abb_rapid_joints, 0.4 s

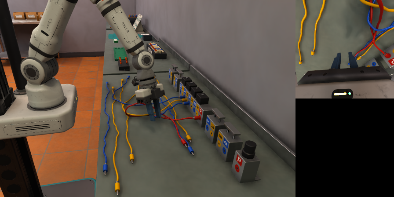R joints 22 25 123 -37 20 71, 500 -227 939, 17 -29 -94, 86 51 -1, 24. Torso joints 527. Base. Camera 303 -938 1377, 20 88 -44, 98 -22 1
MoveAbsJ [21.9,25.2,122.6,-37.1,20.4,70.9], vmax, fine, tool0;
g_MoveTo 24.0;
Set_torso [526.6];
Set_base [0.0,0.0,0.0];

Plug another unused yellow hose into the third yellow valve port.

MoveAbsJ [30.0,24.4,124.2,-40.4,23.2,82.6], vmax, fine, tool0;
